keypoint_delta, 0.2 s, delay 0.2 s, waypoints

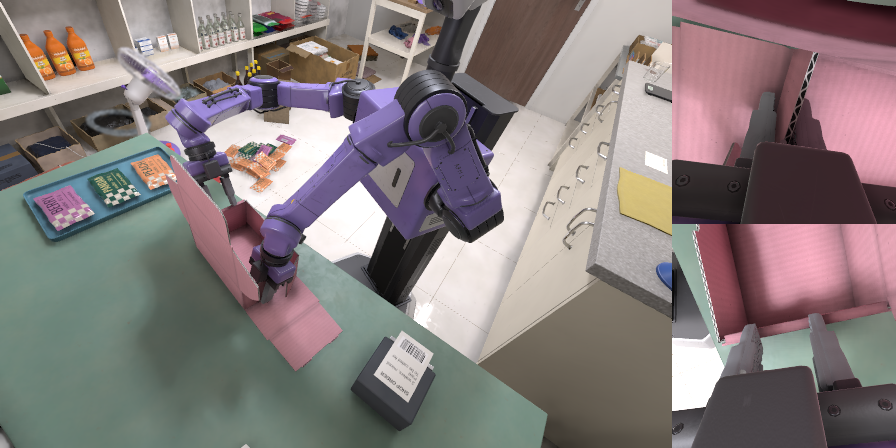R -209 602 567, 33 86 -38, -77 1 -64, 44. L -79 683 369, -20 96 -19, -70 0 71, 18. Base. Camera 1502, 10 74 66, 99 -14 0

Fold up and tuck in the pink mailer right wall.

R501508498500502505493502499 L507432494476502547519501473 B500500500
